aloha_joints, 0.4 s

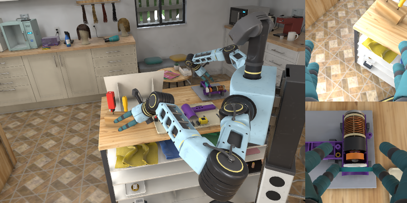R joints 107 65 -129 61 -99 102 45, 379 -631 146, -52 -38 -76, -60 80 1, 63, tips 19 -40 131, 19 39 131, -19 32 132, -19 -33 132. L joints 80 99 -62 139 -99 52 -60, 463 276 316, 75 -25 -61, -32 -95 0, 112, tips 19 66 131, 19 -66 131, -19 -66 131, -19 66 131. Torso joints 686. Base. Camera 3 915 793, 43 -77 -46, -89 -46 -6
[1.389, 1.731, -1.091, 2.432, -1.733, 0.907, -1.051, 1.00, 0.019, 0.066, 0.131, 0.019, -0.066, 0.131, -0.019, -0.066, 0.131, -0.019, 0.066, 0.131, 1.863, 1.128, -2.257, 1.065, -1.736, 1.780, 0.788, 0.56, 0.019, -0.040, 0.131, 0.019, 0.039, 0.131, -0.019, 0.032, 0.132, -0.019, -0.033, 0.132, 0.686, 0.000, 0.000, 0.000]

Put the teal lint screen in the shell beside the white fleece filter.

[1.390, 1.732, -1.090, 2.433, -1.733, 0.907, -1.051, 1.00, 0.019, 0.066, 0.131, 0.019, -0.066, 0.131, -0.019, -0.066, 0.131, -0.019, 0.066, 0.131, 1.728, 1.090, -2.253, 1.008, -1.703, 1.662, 0.814, 0.56, 0.019, -0.039, 0.131, 0.019, 0.039, 0.131, -0.019, 0.018, 0.129, -0.019, -0.019, 0.129, 0.686, 0.000, 0.000, 0.000]
